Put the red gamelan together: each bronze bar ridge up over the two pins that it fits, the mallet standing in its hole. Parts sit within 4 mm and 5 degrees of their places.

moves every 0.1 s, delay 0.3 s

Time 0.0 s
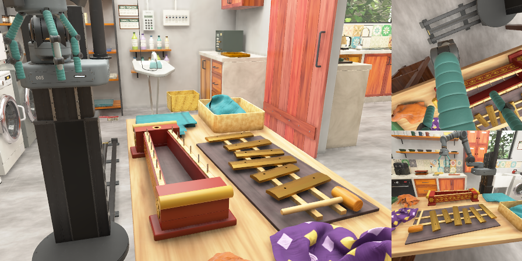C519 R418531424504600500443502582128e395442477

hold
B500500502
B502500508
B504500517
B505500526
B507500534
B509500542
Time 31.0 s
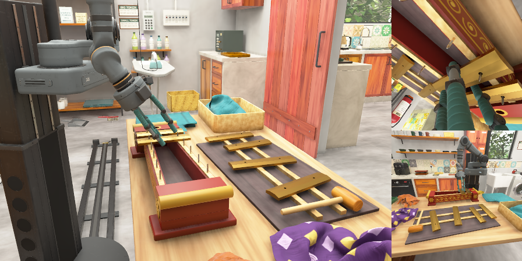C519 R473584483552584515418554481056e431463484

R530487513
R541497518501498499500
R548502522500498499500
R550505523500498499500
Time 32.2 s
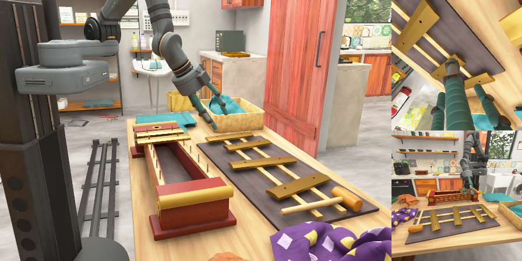C519 R517580502551584520419554476069e460465504

R540520517
R531515512500499499500
R520510508
R509504503
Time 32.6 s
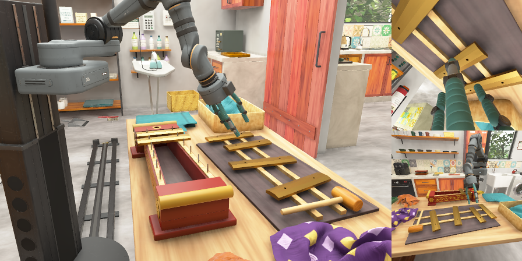C519 R536589511550584521420554474069e474476508

R503501501
hold
hold
R501506499
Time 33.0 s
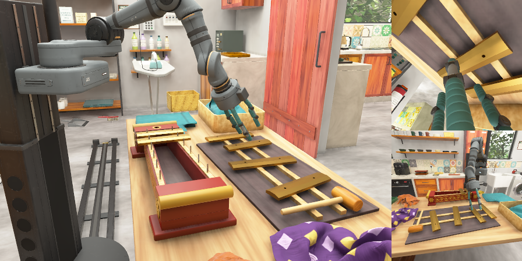C519 R546594515550584522421554473069e480482511

R502512499
R503517499500501499500
R503520500
R501518500
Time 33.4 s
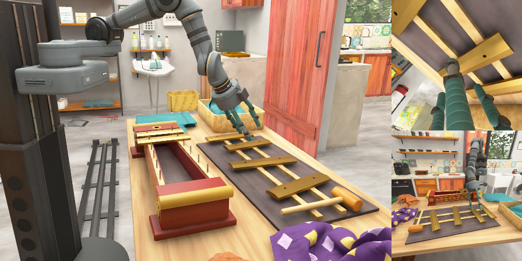C519 R546595515550584522421555473069e481483511

R500513500500500500471
R500507499
hold
R500501500
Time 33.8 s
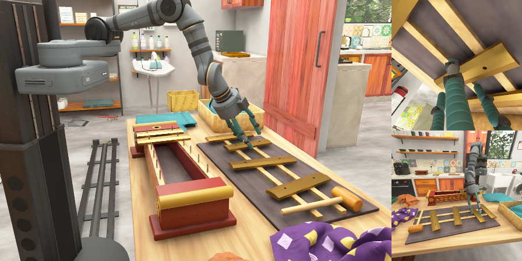C519 R547603515551583522421555474069e482490510

hold
hold
hold
hold
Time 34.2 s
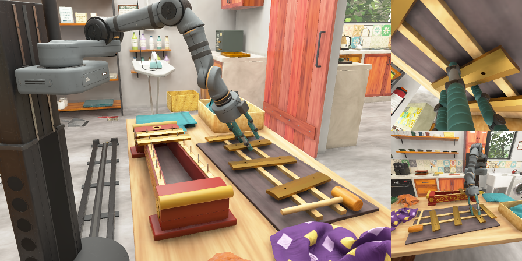C519 R547605515551583522421555474054e482492510

R501499500
R500492500
R500482499
R499467499
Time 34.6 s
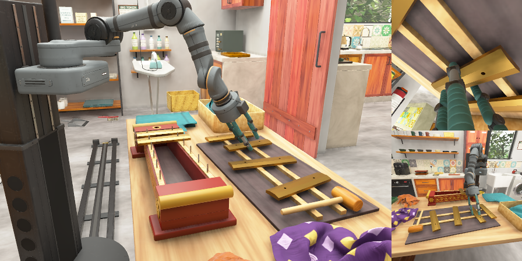C519 R547605515551583522421555474053e482492510

R496456498
R492449497e488454498
R488449494e483451496
R480457486500501500500
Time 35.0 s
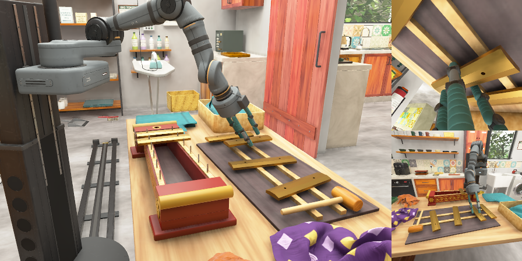C519 R547598514551584521421555474053e481486511

R470469479
R462482473501502499500
R458492469
R456498468500502500500
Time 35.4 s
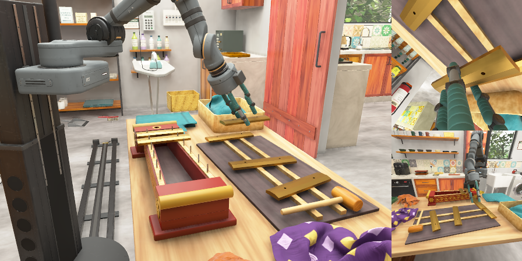C519 R541578511551584520420555474053e474467510

R455499468500502501500
R454499468500502501500
R454499467500502501500
R455499467500502501500
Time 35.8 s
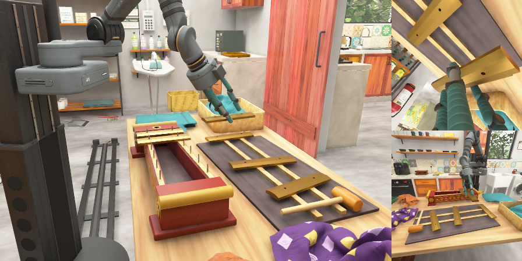C519 R524574499552583519420556476053e463461502

R455499467500503500500
R454499467
R454500468500502500500
R457504470500502501500
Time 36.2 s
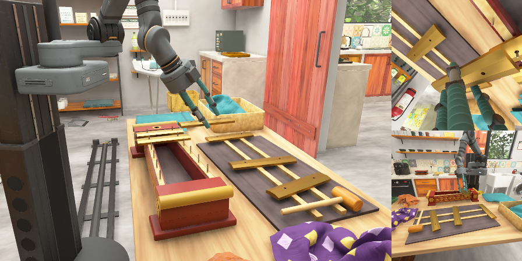C519 R503574484552583518419555479053e449458489

R462507473
R472508480
R482507487500501500500
R491504495
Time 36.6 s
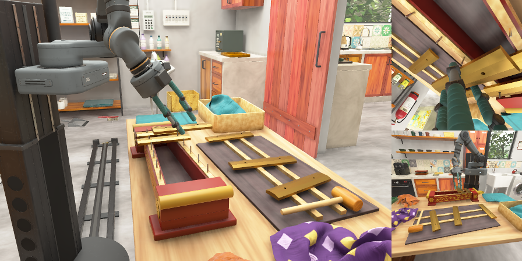C519 R486575473553583516419555481053e440458480

hold
hold
hold
hold
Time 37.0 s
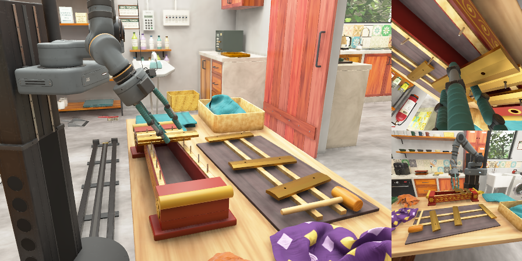C519 R478578467553583516419555482053e435460473

hold
hold
hold
hold
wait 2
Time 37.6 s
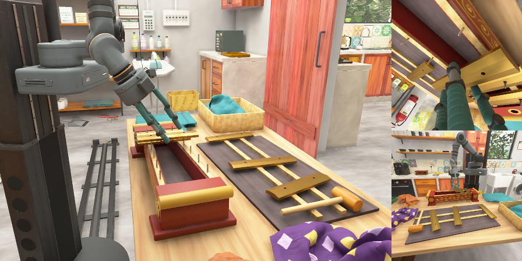C519 R478578467553583516419555482053e435460473

R499498500
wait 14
R499500500
R499502501
R499503502
R499504502
R499504501
R499504500
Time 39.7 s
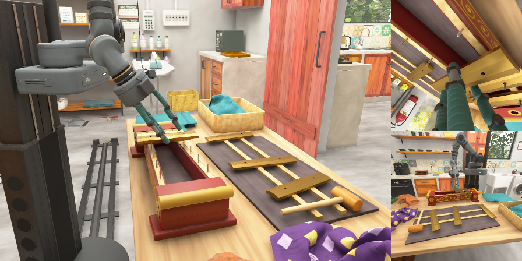C519 R478579467553583516419555482053e435461472

R499504500
R499504500
R499504500
R499504500
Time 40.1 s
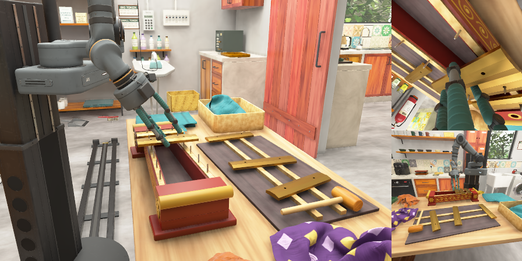C519 R478582467553583516419555482053e435464471

R500504500
R500503500
R499503500
R499504500
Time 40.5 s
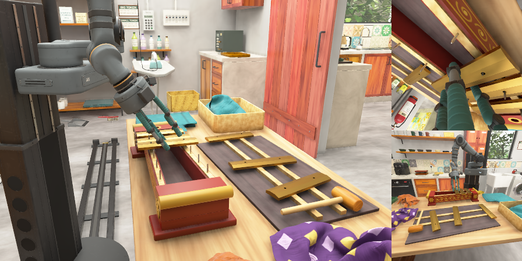C519 R478584467553583516419555482053e435466471

R499503500500500500510
R499501500500500500504
hold
hold
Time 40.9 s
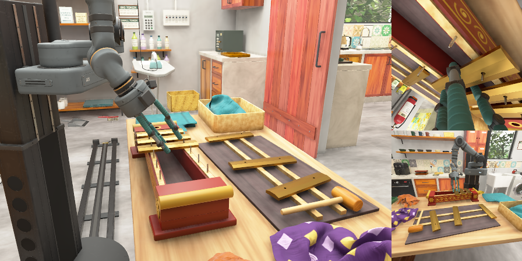C519 R478586467553583516419555482053e435468470

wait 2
R500493500
R500485500
R500475500
R500469501
